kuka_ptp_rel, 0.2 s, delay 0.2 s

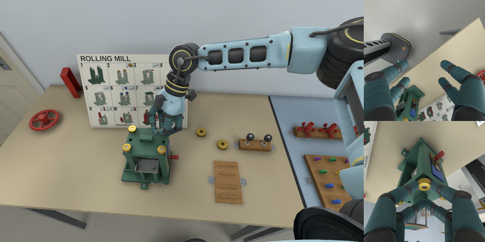R joints 102 36 -110 98 -58 62 27, 442 -45 1052, -18 40 -90, -92 -40 0, 16, tips 19 -16 129, 19 16 131, -19 5 127, -19 -4 127. L joints 120 99 -104 125 -84 105 58, 335 399 1128, -1 -1 -100, 87 50 -1, 56, tips 19 36 131, 19 -36 131, -19 -36 131, -19 36 131. Torso joints 793. Base. Camera 127 -19 1486, 60 -17 -78, -28 -96 0

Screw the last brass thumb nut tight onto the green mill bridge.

R: PTP_REL {A1 5.72, A2 0.82, A3 -5.85, A4 6.98, A5 -9.21, A6 -9.10, A7 27.50}
R: GRIP(1.1)
R: SET_index({index_x 0.0, index_y -0.5, index_z -1.5})
L: GRIP(56.4)
